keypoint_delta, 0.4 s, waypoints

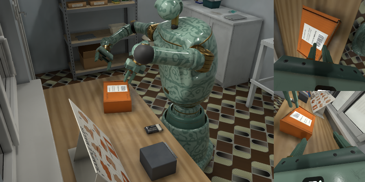R -218 676 1470, -5 28 -96, -67 -72 -18, 90. L -59 706 1310, -46 88 -12, 85 48 22, 20. Base. Camera 827, 0 51 86, 100 1 0

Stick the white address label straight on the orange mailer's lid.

R500500499500500501501500501 L506499500497500500498499500 B500500500
